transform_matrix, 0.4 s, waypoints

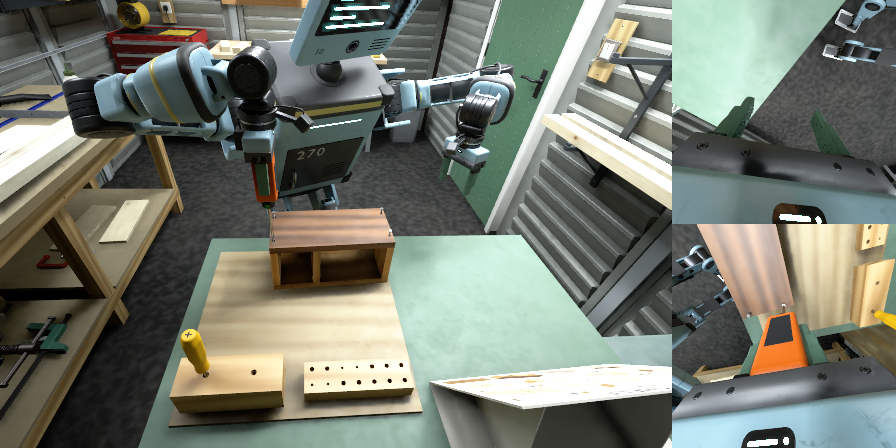R 387 -277 1115, 0 0 -100, 92 -39 0, 42. L 416 262 997, 0 0 -100, -100 -5 0, 80. Base. Camera 941 -423 1461, -68 39 -63, 47 88 4
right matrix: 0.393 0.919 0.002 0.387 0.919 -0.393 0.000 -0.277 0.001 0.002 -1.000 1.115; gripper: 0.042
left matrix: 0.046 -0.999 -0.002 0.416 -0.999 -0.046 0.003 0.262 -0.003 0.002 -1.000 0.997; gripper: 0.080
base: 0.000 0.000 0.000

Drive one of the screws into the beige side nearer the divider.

right matrix: 0.398 0.917 -0.003 0.387 0.917 -0.398 0.003 -0.277 0.002 -0.004 -1.000 1.102; gripper: 0.032
left matrix: 0.046 -0.999 -0.003 0.417 -0.999 -0.046 0.003 0.261 -0.003 0.003 -1.000 0.997
